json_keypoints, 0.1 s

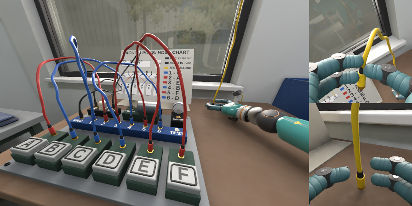R 695 -299 40, 95 28 -15, 28 -96 1, 25, tips 0 -22 130, 12 20 131, -12 21 131. L 577 -192 466, 87 -34 -36, -48 -76 -43, 1, tips 0 12 129, 12 -4 131, -12 -9 130. Base. Head 0 23. Camera 201 0 252, 92 0 -39, 0 -100 0
{"right": {"points": [580.7, -332.3, 57.3, 688.3, -277.5, 39.4, 701.0, -320.6, 39.9], "thumb": [0.0, -21.7, 129.9], "index": [11.5, 20.1, 131.1], "middle": [-11.5, 20.6, 131.0]}, "left": {"points": [472.9, -150.3, 509.4, 571.6, -199.7, 461.1, 581.9, -183.6, 470.2], "thumb": [0.0, 11.9, 129.2], "index": [11.5, -4.3, 131.0], "middle": [-11.5, -8.5, 130.2]}, "base": [0.0, 0.0, 0.000], "head": [0.000, 0.403]}

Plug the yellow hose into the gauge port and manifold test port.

{"right": {"points": [580.5, -332.6, 57.5, 689.5, -282.6, 39.7, 699.4, -316.2, 40.1], "thumb": [0.0, -15.7, 129.9], "index": [11.5, 15.1, 131.1], "middle": [-11.5, 15.7, 131.0]}, "left": {"points": [472.6, -150.3, 509.6, 571.6, -199.3, 461.8, 581.3, -184.1, 470.4], "thumb": [0.0, 1.1, 122.5], "index": [11.5, 5.1, 124.9], "middle": [-11.5, 0.4, 125.2]}}
